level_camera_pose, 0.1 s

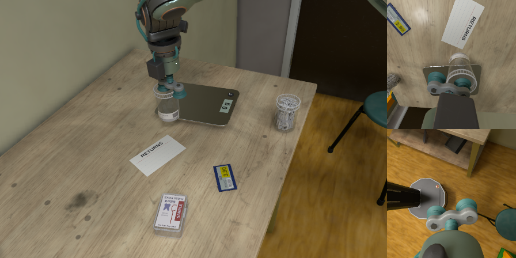R 691 244 634, -47 88 -10, -20 0 98, 40. L -81 411 579, 0 100 1, -79 -1 62, 0. Camera 1413, -5 68 73, 100 7 0
R673561408453588490480500598040 L480603395500600501421499562000

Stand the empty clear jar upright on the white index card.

L475605384500600499417501556000
